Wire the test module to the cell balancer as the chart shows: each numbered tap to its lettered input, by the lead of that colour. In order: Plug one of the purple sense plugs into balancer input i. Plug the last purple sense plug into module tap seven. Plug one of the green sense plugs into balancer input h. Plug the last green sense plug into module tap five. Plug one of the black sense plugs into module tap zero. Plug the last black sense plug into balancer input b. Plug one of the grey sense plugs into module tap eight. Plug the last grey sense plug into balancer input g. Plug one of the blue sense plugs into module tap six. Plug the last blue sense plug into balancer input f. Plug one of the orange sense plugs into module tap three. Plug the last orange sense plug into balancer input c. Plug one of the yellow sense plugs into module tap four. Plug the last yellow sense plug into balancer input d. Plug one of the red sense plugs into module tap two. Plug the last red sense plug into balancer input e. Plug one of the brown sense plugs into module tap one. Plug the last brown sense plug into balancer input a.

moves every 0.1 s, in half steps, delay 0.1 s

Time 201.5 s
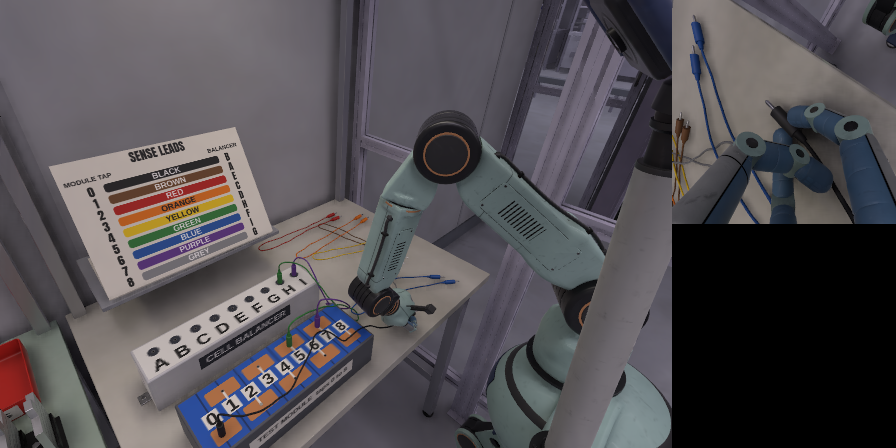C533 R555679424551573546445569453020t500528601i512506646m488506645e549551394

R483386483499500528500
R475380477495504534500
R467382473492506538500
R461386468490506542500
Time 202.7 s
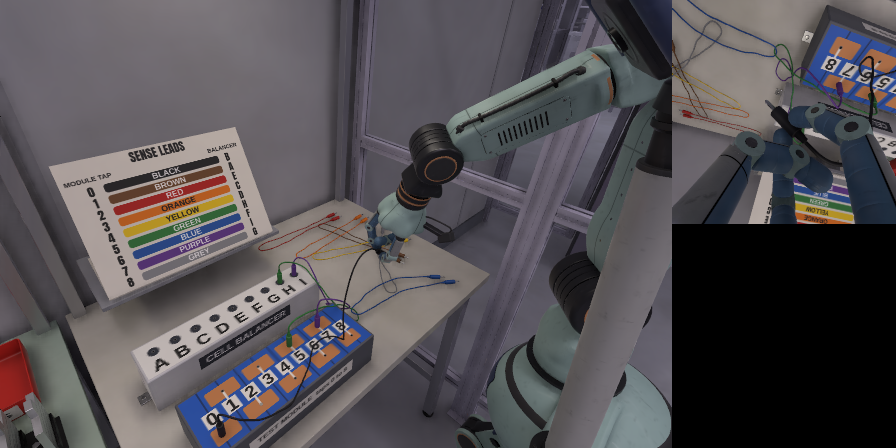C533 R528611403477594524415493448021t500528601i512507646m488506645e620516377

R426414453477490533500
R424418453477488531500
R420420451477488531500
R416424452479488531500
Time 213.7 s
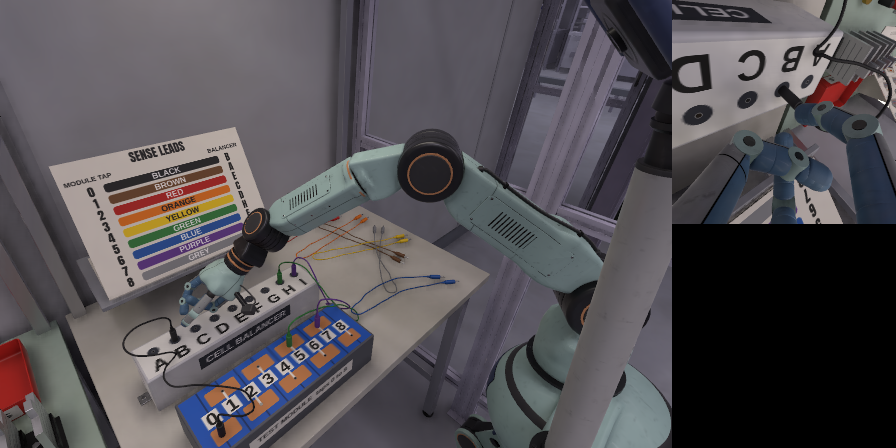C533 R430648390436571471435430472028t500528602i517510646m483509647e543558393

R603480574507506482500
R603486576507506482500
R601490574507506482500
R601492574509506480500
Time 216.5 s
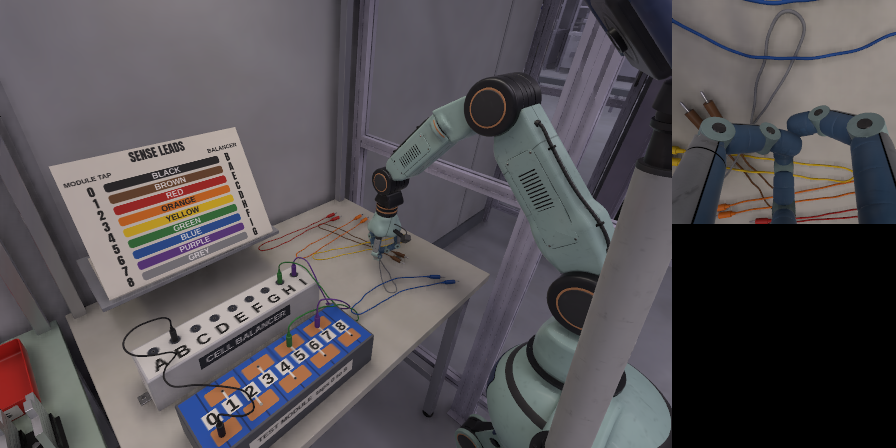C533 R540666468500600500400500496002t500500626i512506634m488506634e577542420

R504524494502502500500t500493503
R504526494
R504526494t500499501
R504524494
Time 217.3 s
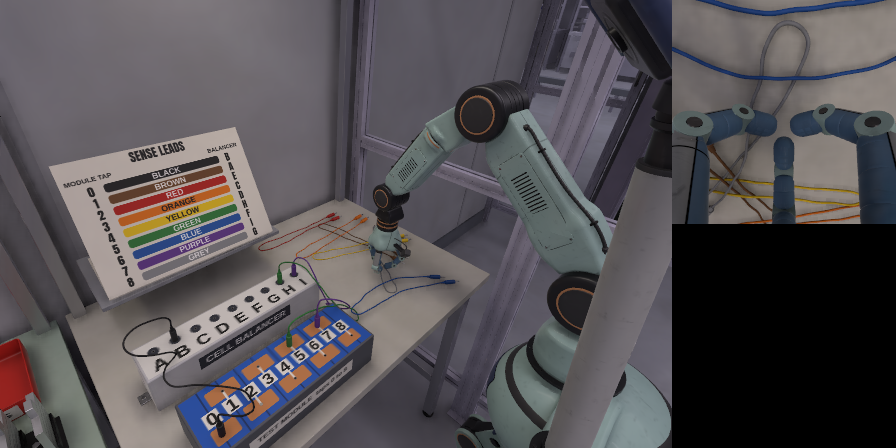C533 R541676466500600501400500497014t500485633i513507633m487507633e574546423

R500500500
hold
R500504500
R498518502
R498532502
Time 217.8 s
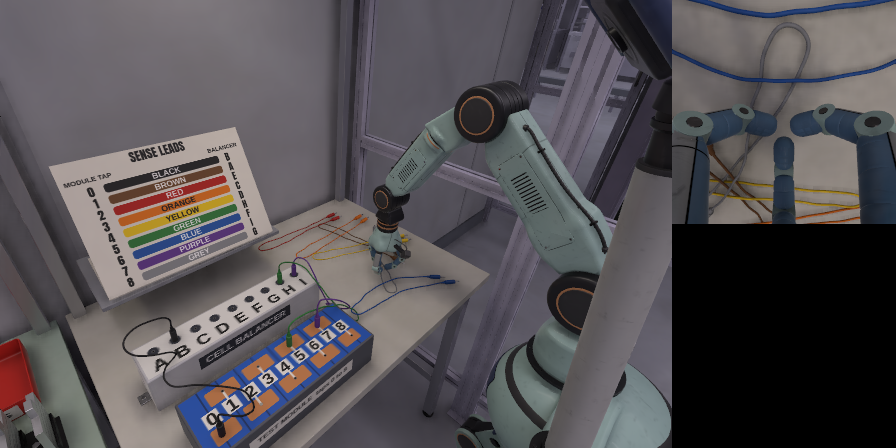C533 R541677465500600501400500497014t500485633i513507633m487507633e574546423

R498540502
R500538500
R500524500
hold
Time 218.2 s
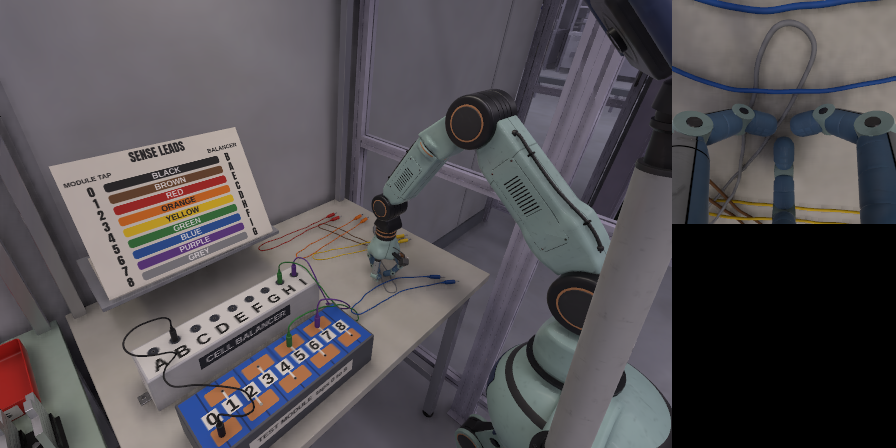C533 R541685466500600500400500497014t500485633i513507633m487507633e571551426

hold
Rt500506500i495498500m504497500
hold
Rt500506500i495497500m505498500
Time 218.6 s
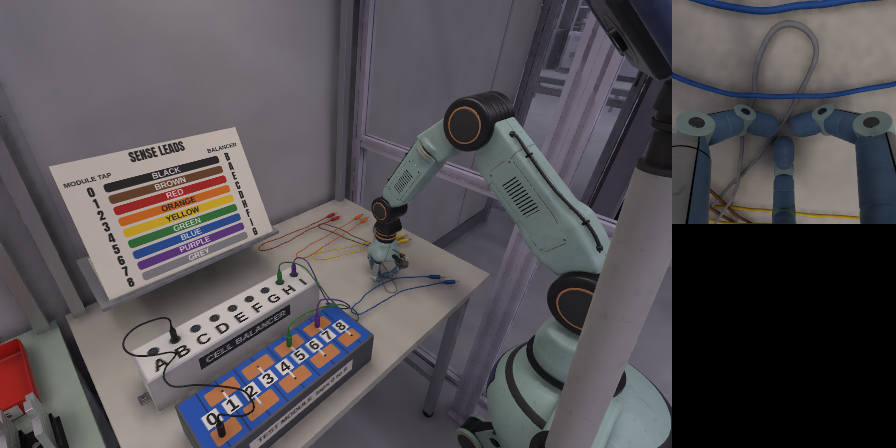C533 R541685466500600501400500497009t500488633i511506633m489506633e571551427

Rt500505500i495497500m505498500
Rt500505500i495497500m505498500
Rt500506499i495497499m505497499
Ri498499498m506496498
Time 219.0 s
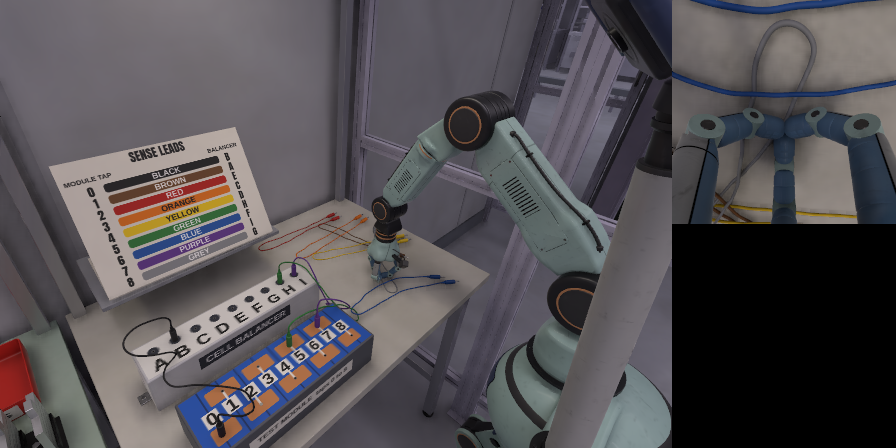C533 R541685466500600501400500497001t500492634i508504635m492505634e571551427

Rt500504497i495497496m504497497
Rt500506495i492495494m507496494
R500502500t500508494i489493492m510494492
R500496500
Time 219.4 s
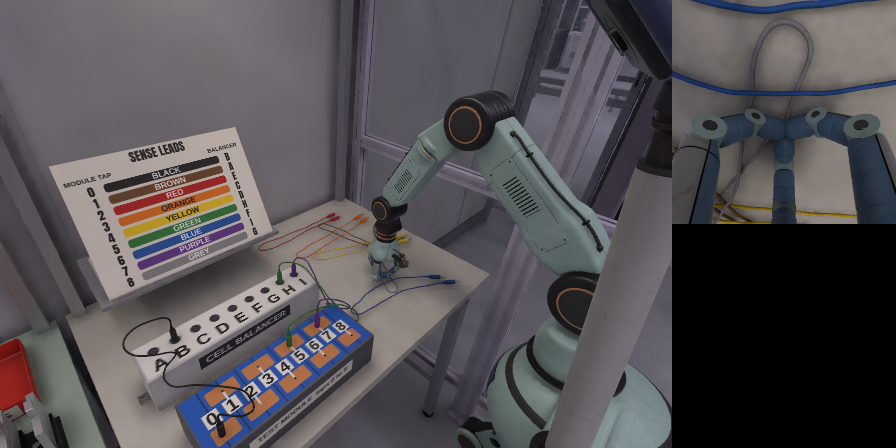C533 R541685466500600501400500497000t500493634i508505634m493504634e571551427

R500490500
R500482500
R500474500502500502500
R500452500506500504500
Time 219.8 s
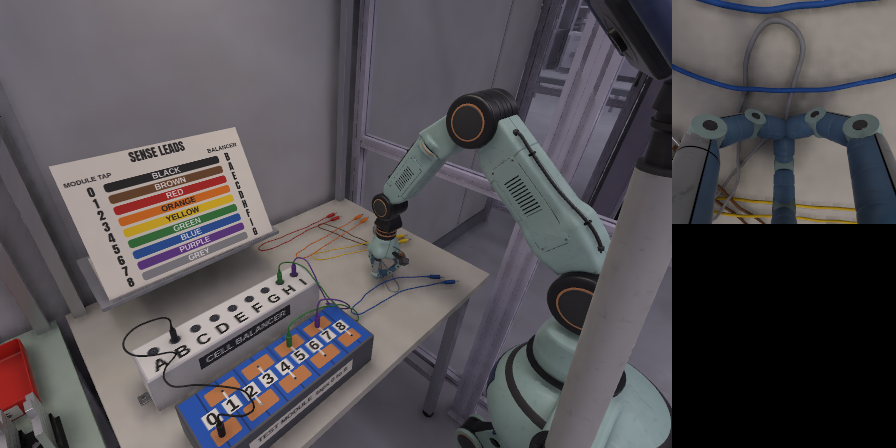C533 R541682466499600501400499497000t500493635i507505635m493504634e572550426

R500428500508500508500
R500408500512500509500
R500398500514500509500
R498386502515500513500
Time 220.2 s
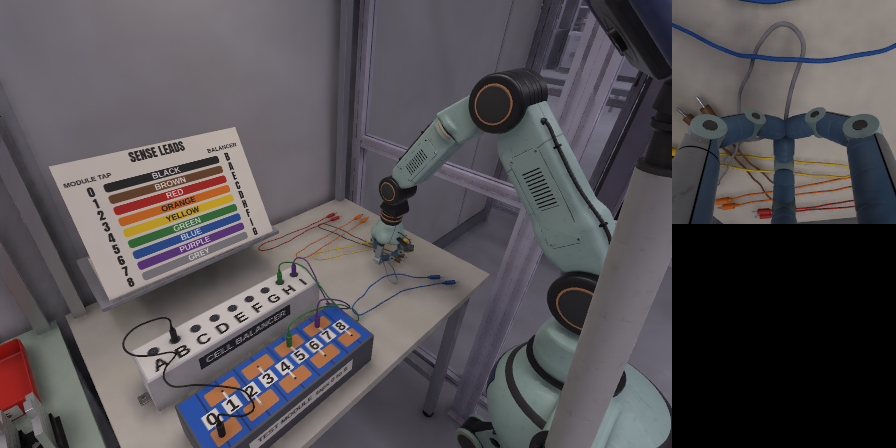C533 R540666466493599509400494497000t500493635i507504635m493504634e578539418

R498378502517500515500
R498374504519502515500
R496374506521500515500
R494376506521500517500
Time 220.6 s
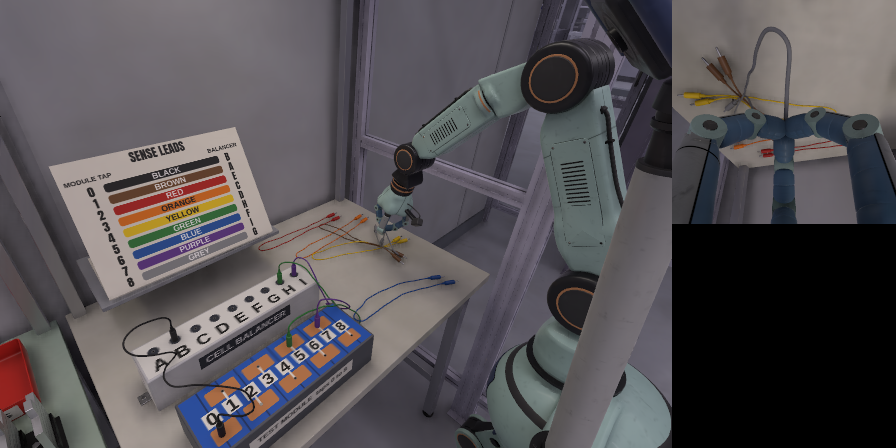C533 R540638467482596523402483496000t500493634i507504635m493504634e591526402

R494376508521500517500
R494372508523500517500
R494374508523500517500
R492376510523500519500
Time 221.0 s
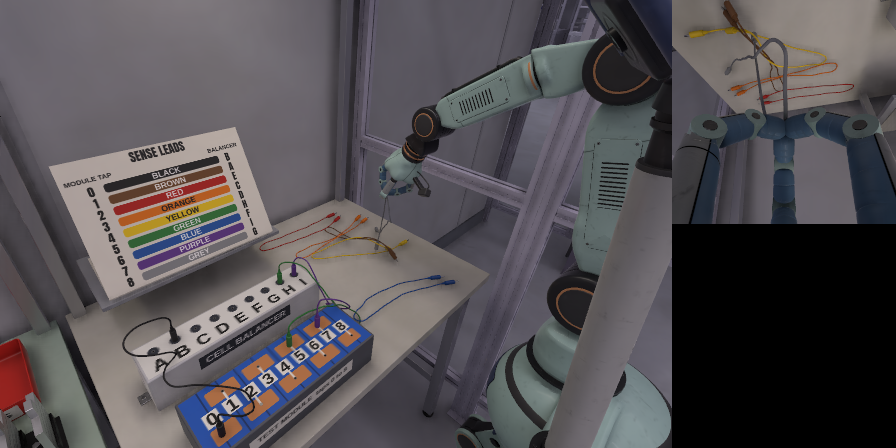C533 R538611469470587538405471492000t500493634i507504635m493504634e604518386

R492374510523500519500
R492374510523500517500
R494374510523500517500
R494376508521500519500
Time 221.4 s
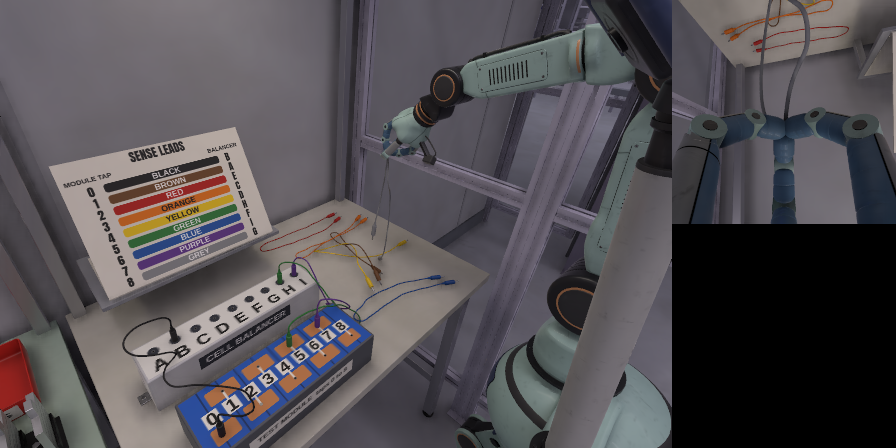C533 R536583472459575552409461486000t500493634i507504635m493504634e613516375

R494376506521500519500
R496376506523500517500
R496378504523500515500
R498396502519502513500
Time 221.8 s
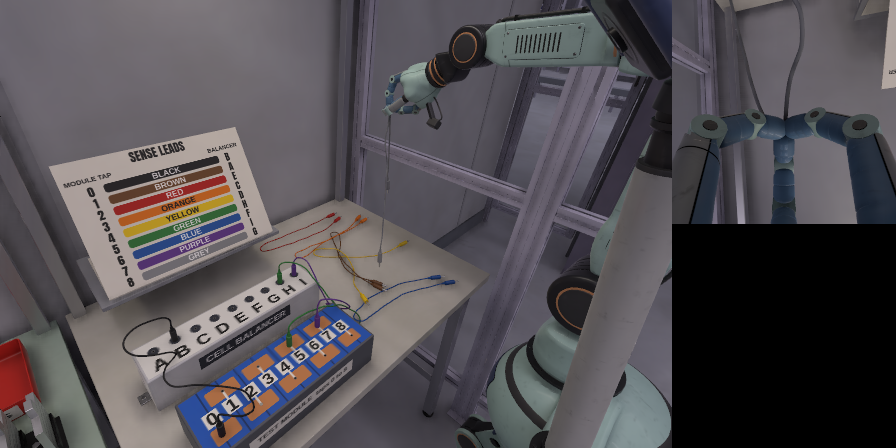C533 R535555474450560563415452478000t500493634i507504635m493504634e619516367

R500424502513500511500
R500462502506500506500
R498488500
R498498500502500502500
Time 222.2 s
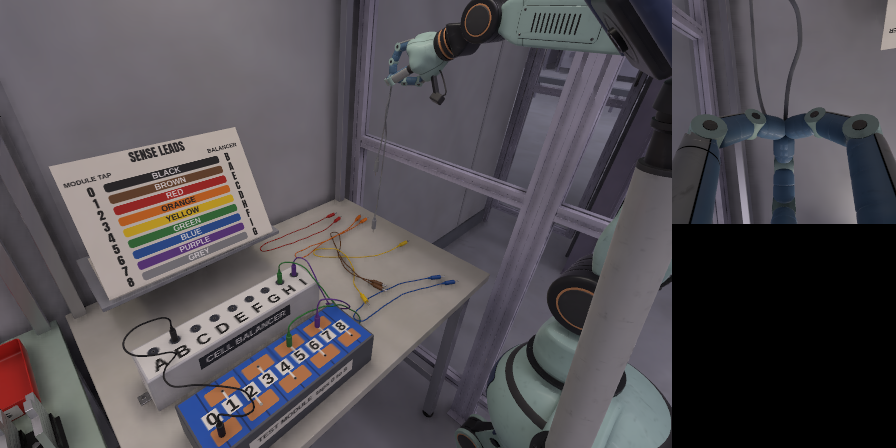C533 R535541474448552568418449475000t500493634i507504635m493504634e622516364

hold
hold
hold
hold
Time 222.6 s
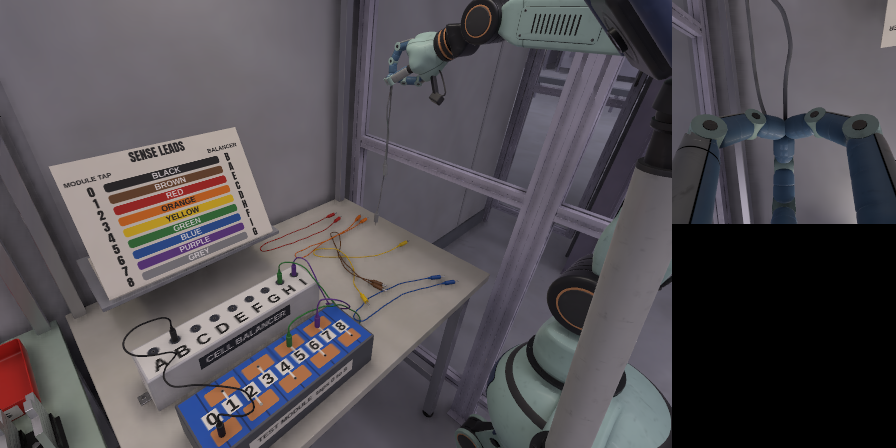C533 R535541474447551568418448475000t500493634i507504635m493504634e622516364

hold
hold
hold
hold
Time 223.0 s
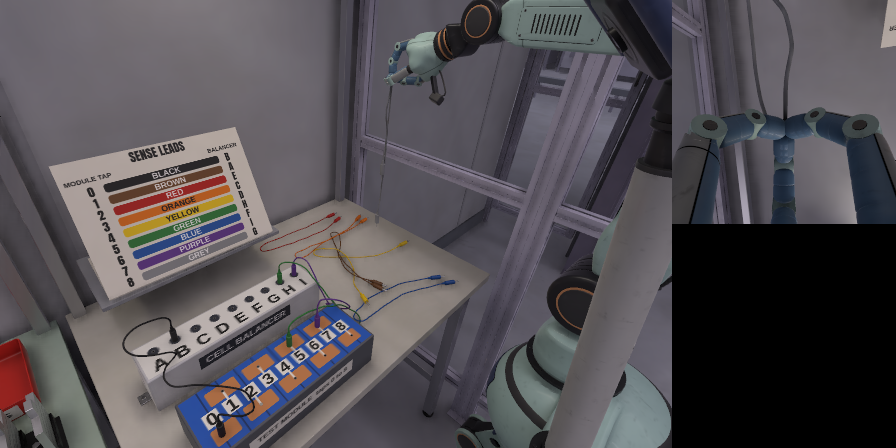C533 R535541474447551568418448475000t500493634i507504635m493504634e622516364

hold
hold
hold
hold
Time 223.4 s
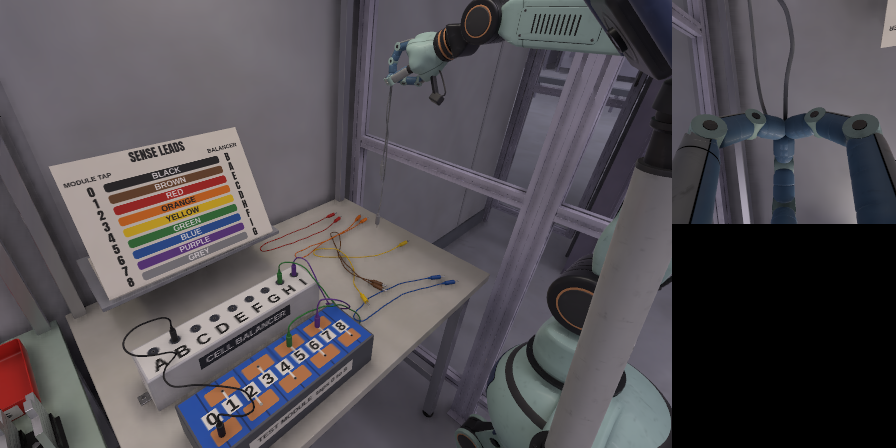C533 R535541474447551568418448475000t500493634i507504635m493504634e622516364

hold
hold
hold
hold
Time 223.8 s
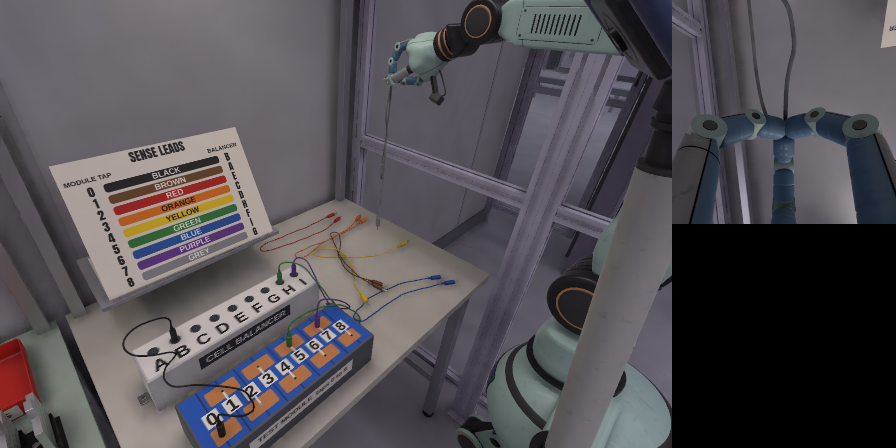C533 R535541474447551568418448475000t500493634i507504635m493504634e622516364

hold
hold
hold
hold
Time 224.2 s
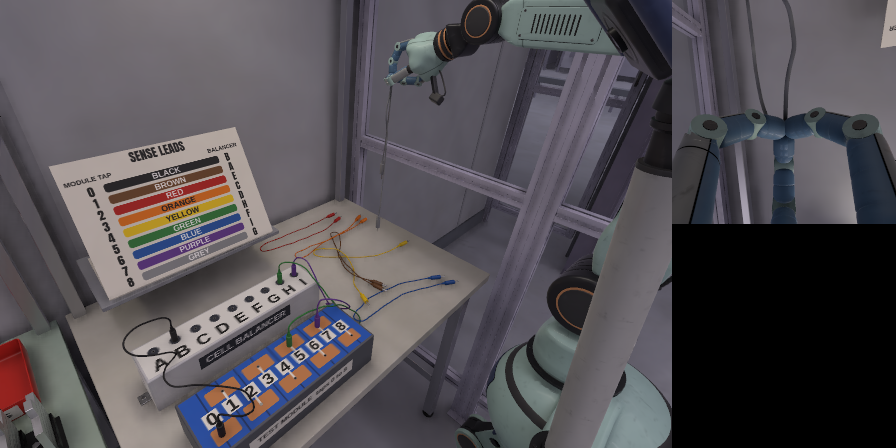C533 R535541474447551568418448475000t500493634i507504635m493504634e622516364

hold
hold
hold
hold
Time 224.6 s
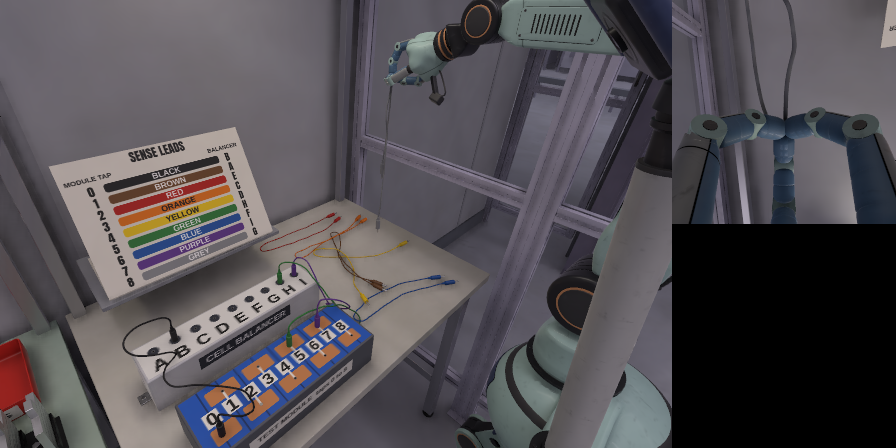C533 R535541474447551568418448475000t500493634i507504635m493504634e622516364

hold
hold
hold
hold
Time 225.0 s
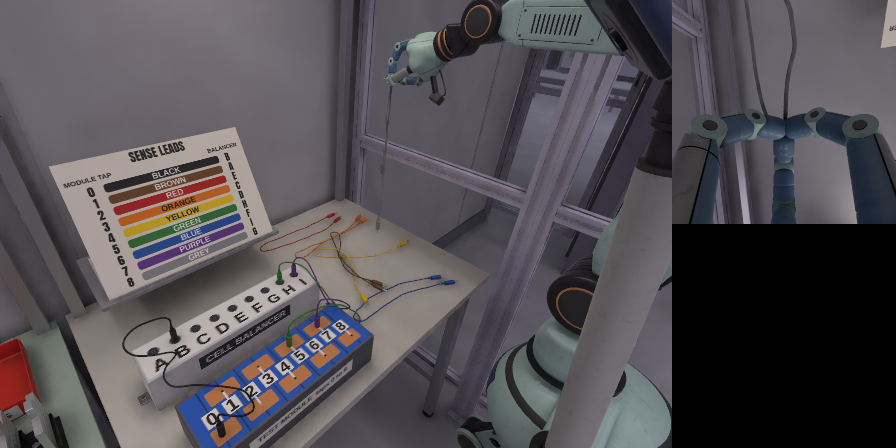C533 R535541474447551568418448475000t500493634i507504635m493504634e622516364

hold
hold
hold
hold
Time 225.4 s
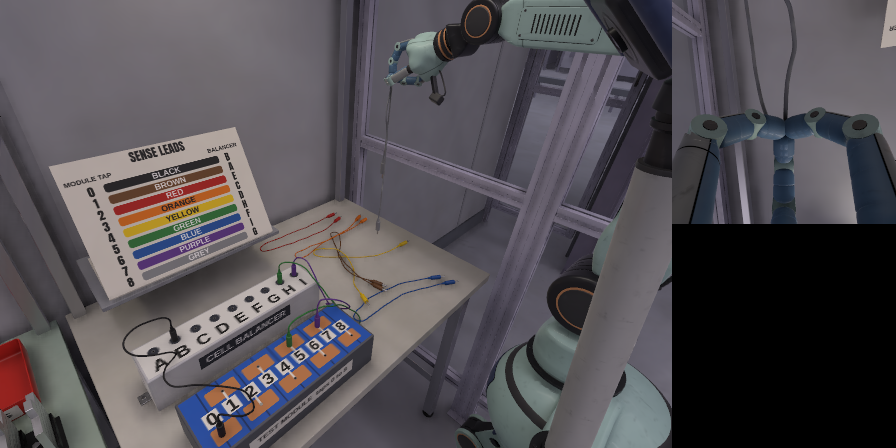C533 R535541474447551568418448475000t500493634i507504635m493504634e622516364

hold
hold
hold
hold
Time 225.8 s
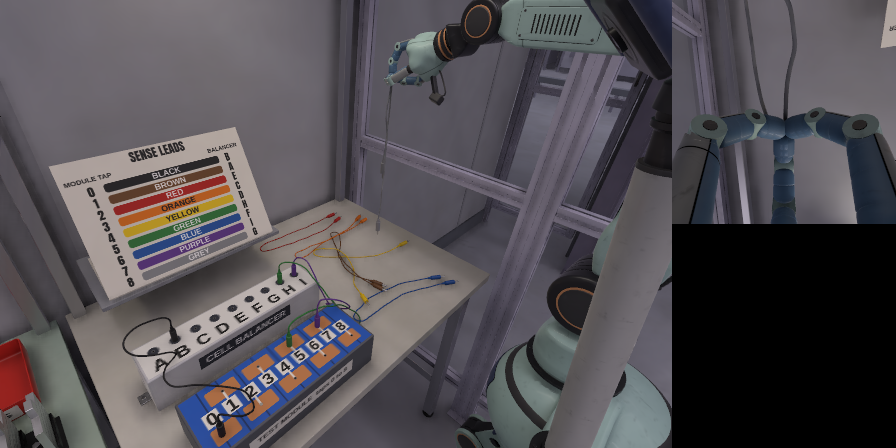C533 R535541474447551568418448475000t500493634i507504635m493504634e622516364

hold
hold
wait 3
R501502516500502498500
R502502536502504498500
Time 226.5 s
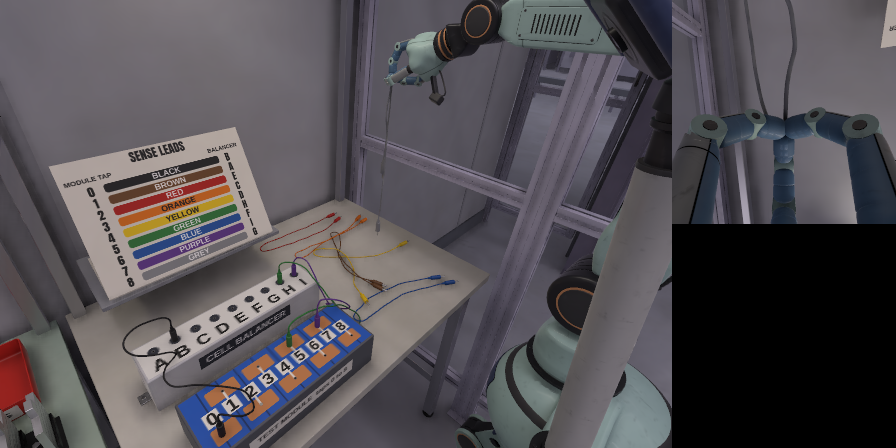C533 R535541474447551568418448475000t500493634i507504635m493504634e622516364

R500504552502506498500
R501504562502508498500
R501506566502508498500
R501508566502508498500
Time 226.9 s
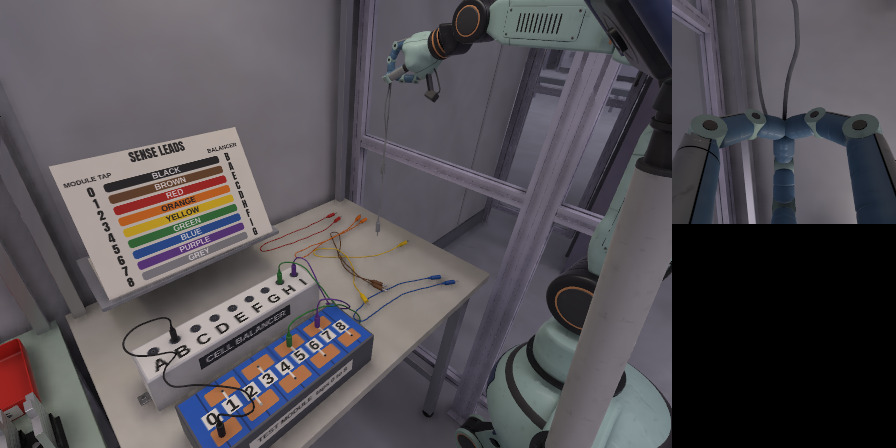C533 R535542485451551571416450478000t500493634i507504635m493504634e616516370

R503512566504508498500
R503516564504508498500
R503520562502506496500
R503524560500506496500
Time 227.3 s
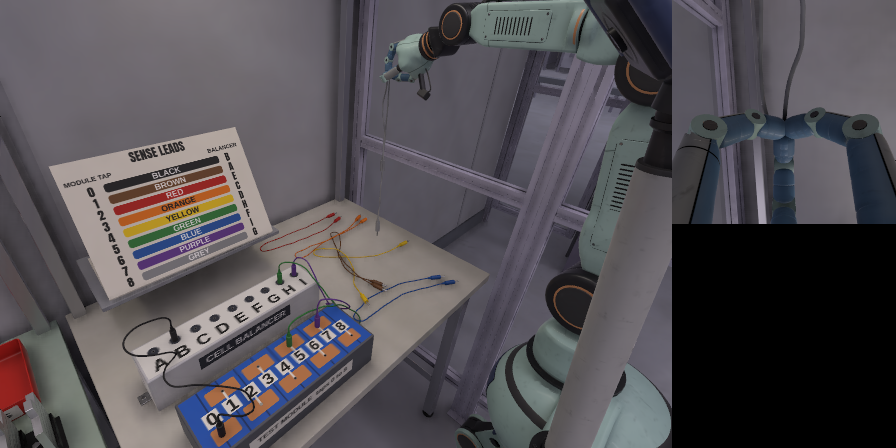C533 R535544499456551574414452482000t500493634i507504635m493504634e609517379

R503530558500506496500
R502536556500504496500
R500544548498504496500
R500550540496504496500
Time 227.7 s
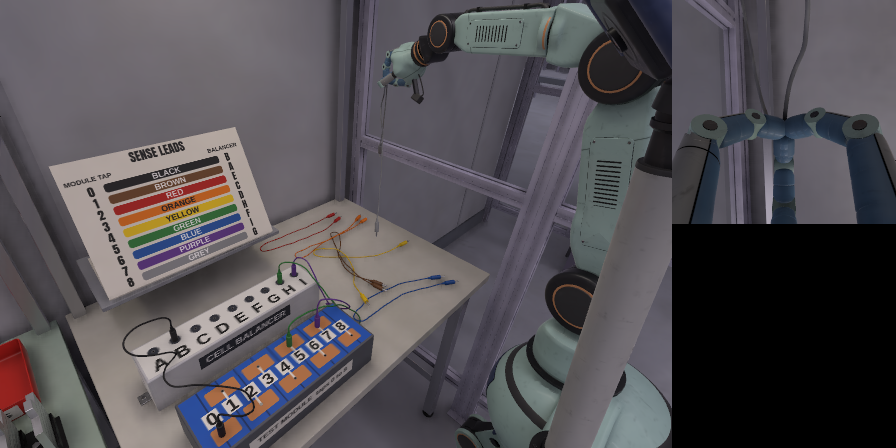C533 R536551512460553575412455485000t500493635i507504635m493504634e604519389

R501558534496502494500
R501562526494500492500
R503570512492500492500
R506574500490500492500
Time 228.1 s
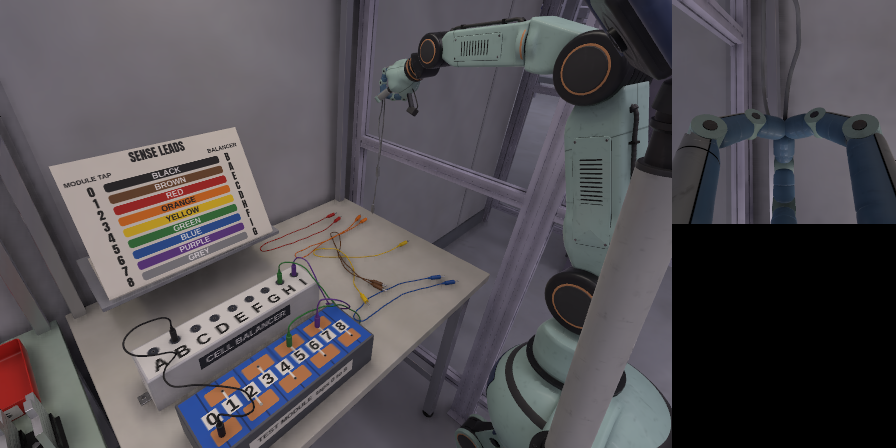C533 R536563519464557573410458488000t500493635i507504635m493504634e600522397

R513570483490500490500
R521566469490498490500
R526562461490498490500
R530562459488500491500
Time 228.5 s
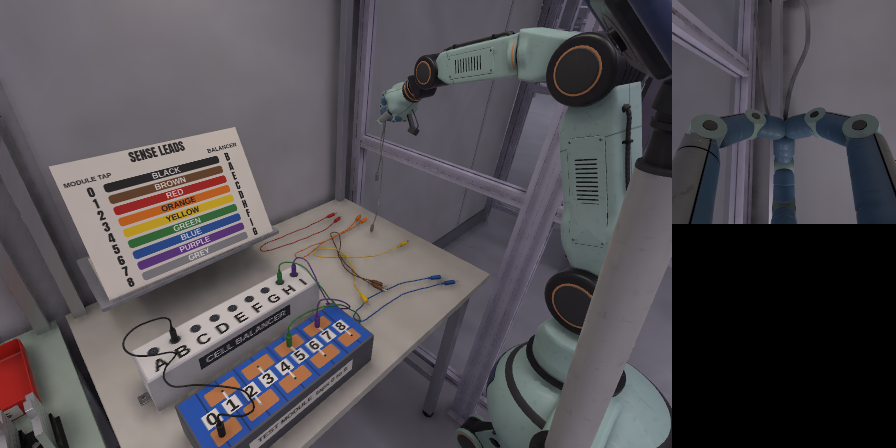C533 R539579516467565568408463490000t500493635i507504635m493504634e599522398

R532560457488500493500
R532560455488500493500
R532560455488498491500
R532560457488498491500
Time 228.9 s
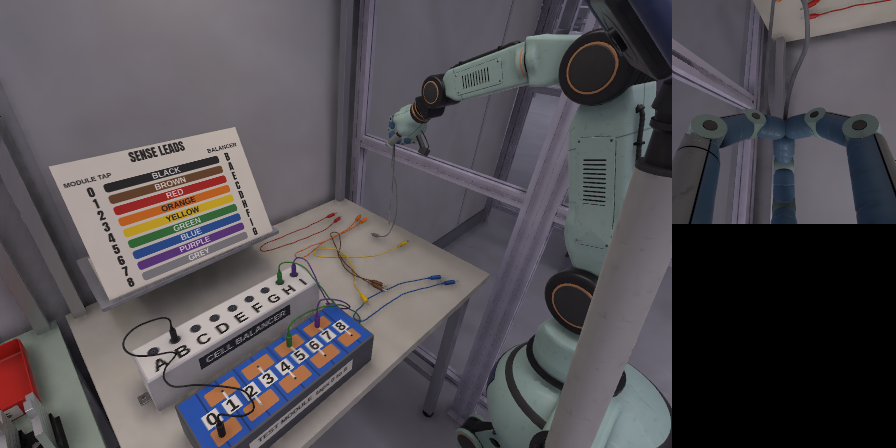C533 R546593506471572563406468493000t500493635i507504635m493504634e602520394

R532564457488500491500
R532566457488500491500
R530570459485498489500
R524570463485498489500
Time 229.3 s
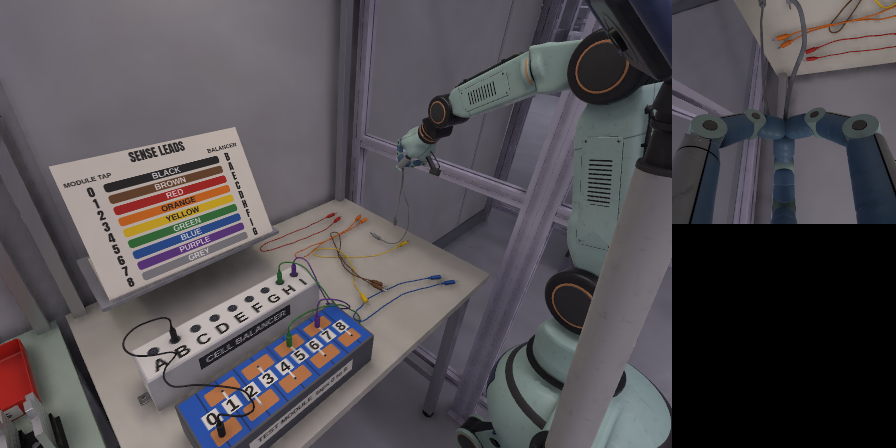C533 R553607496475579556404474495000t500493635i507504635m493504634e603519392

R514572459486496491500
R504570454486494491500
R500568446486492491500
R497566440486490491500
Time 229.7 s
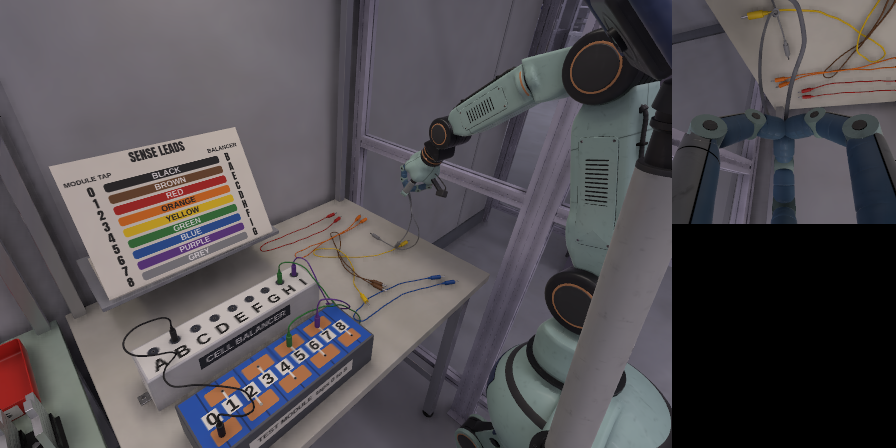C533 R557623487480586546402481494000t500493635i507504635m493504634e602520394

R497566436486488491500
R497562436486488493500
R497562434486488491500
R497562432486488491500
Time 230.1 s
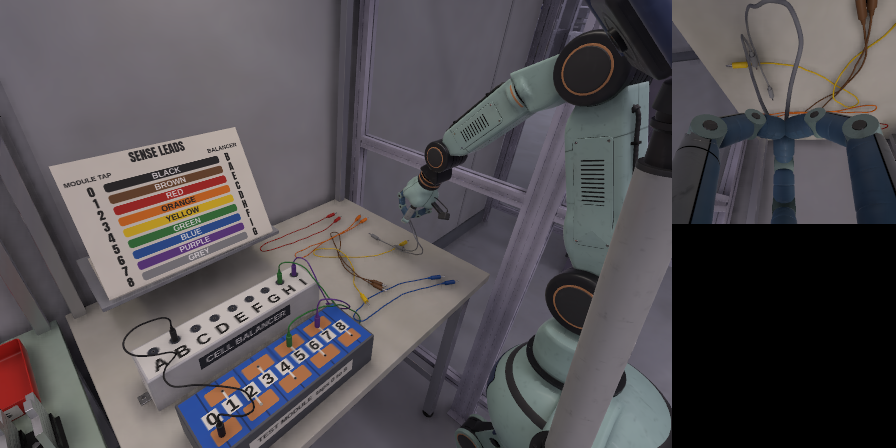C533 R556637473482592536402486488000t500493635i507504635m493504634e599521396

R497564430484486491500
R497562430484486491500
R497562432483486489500
R497564428483484489500
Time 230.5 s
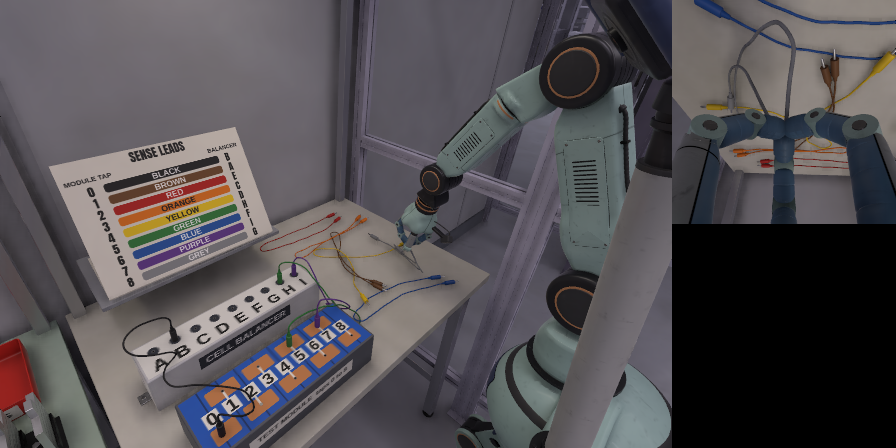C533 R556651458486596524403491479000t500493635i507504635m493504634e595523399

R497564428483484489500
R497564426483482489500
R497564426483482489500
R497564428485482489500
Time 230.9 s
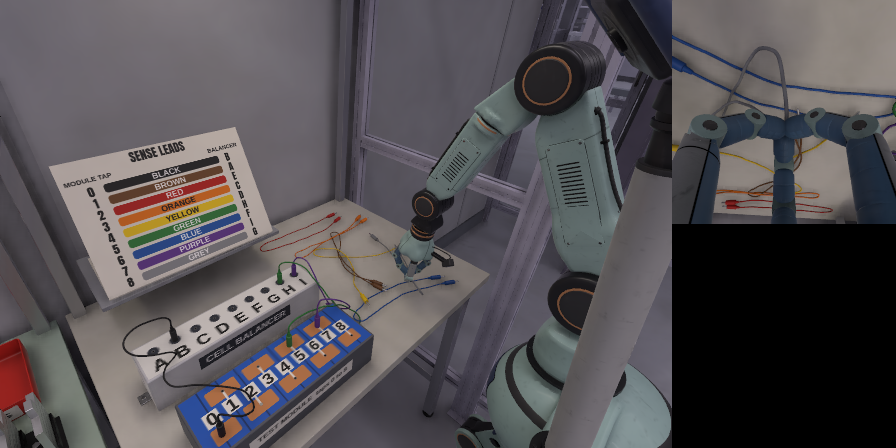C533 R555665442493599511405497468000t500493635i507504635m493504634e588527403

R497554440488484491500
R498540456490488492500
R499522476494492496500
hold
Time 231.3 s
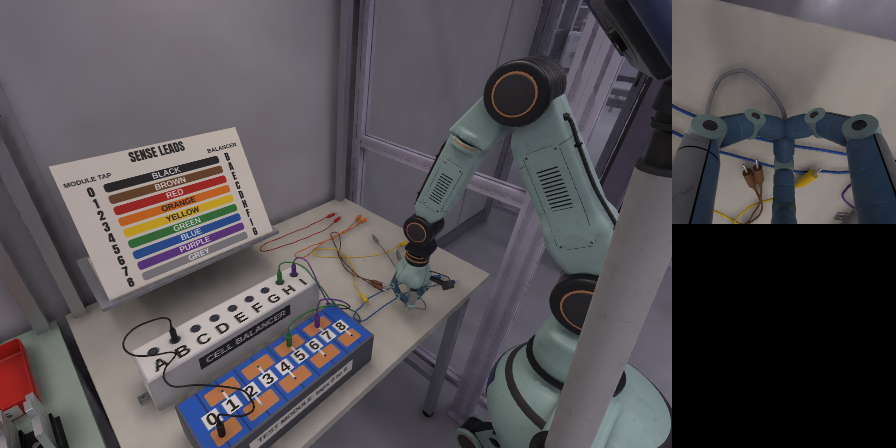C533 R555677429500600501410500457000t500493635i507504635m493504634e578533407

hold
hold
Rt500496500i505503503m495503503
hold
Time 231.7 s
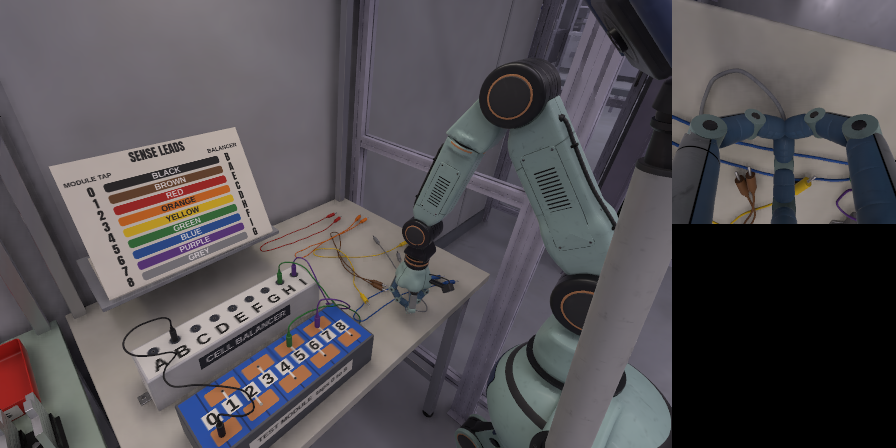C533 R555678428500600500410500456000t500493635i507504635m493504634e578534408

hold
Rt500496500i505503503m495503503
Rt500496500i505503503m495503503
Rt500496501i505503503m495503503
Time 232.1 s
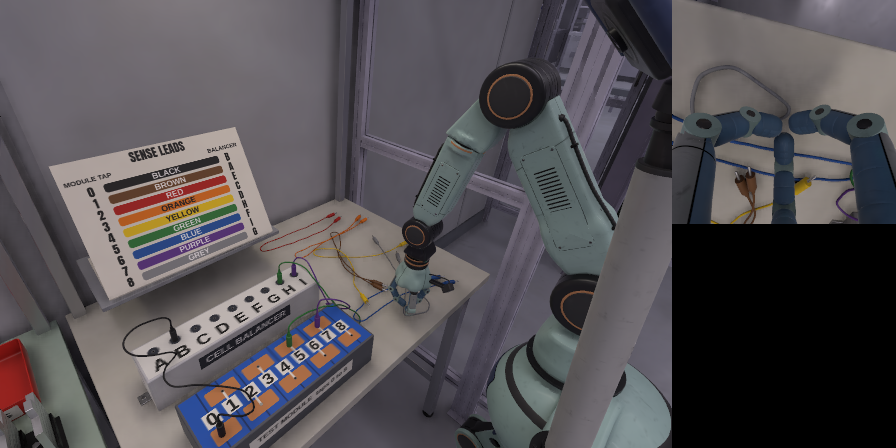C533 R555678428500600500410500456010t500489635i512507638m488507637e578534408

Rt500496501i505503503m495503503
Rt500496501i506503503m495503503
Rt500496500i506503502m495503502
Rt500496500i506503502m494503502
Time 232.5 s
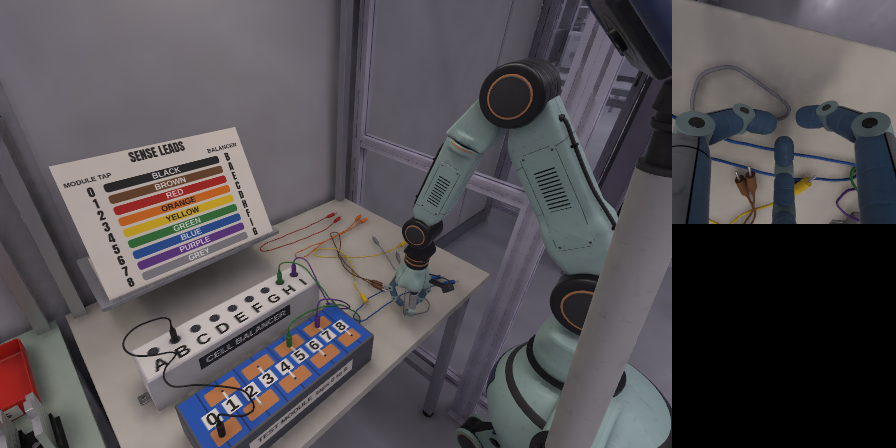C533 R555678428500600500410500456022t500484636i518511641m482510641e578534408

Rt500496501i506503502m494503502
Rt500494503i506503502m494503502
R500496500t500491507i508505504m492505504
R500478500t500488509i506504503
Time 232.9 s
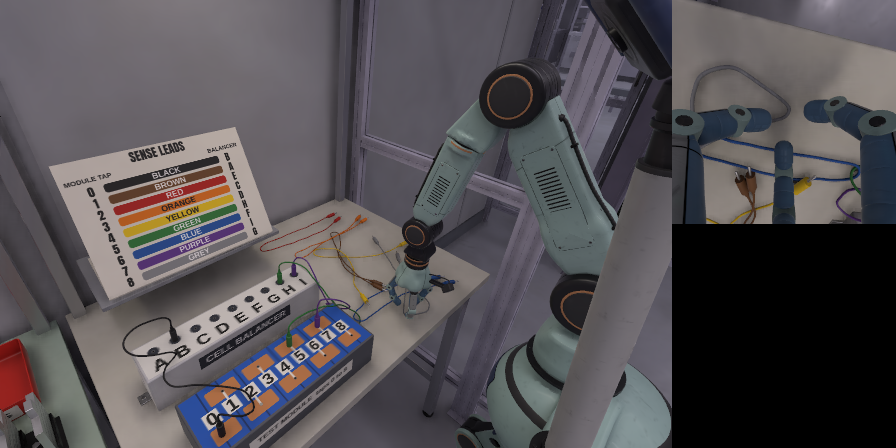C533 R555678428500600500410500456036t500479637i525514644m476514643e578534408

R500456498t500489507
R500434498t500493504
R500420500
R500414502
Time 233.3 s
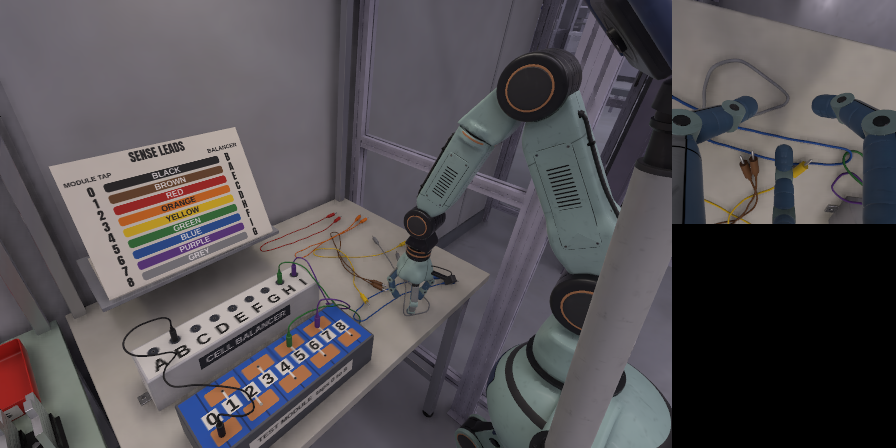C533 R555669428500600500410500456054t500465646i531518647m470518647e584528402

R500416500
R500430500
R498448500
R498474500
